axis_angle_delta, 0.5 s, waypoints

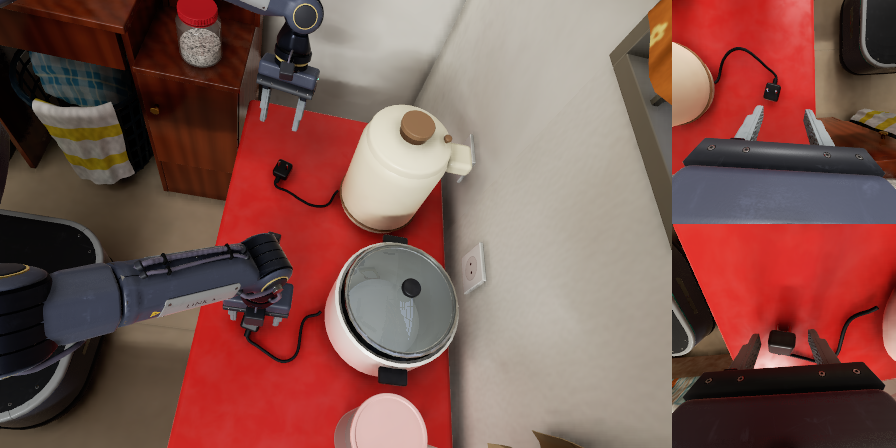R 627 -21 30, 0 -7 -100, 100 0 0, 68. L 609 367 137, -4 -33 -94, -99 14 0, 58. Camera 635 -252 850, 14 48 -87, 98 8 20

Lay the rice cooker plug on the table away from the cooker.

right position: -0.2 0.3 5.0
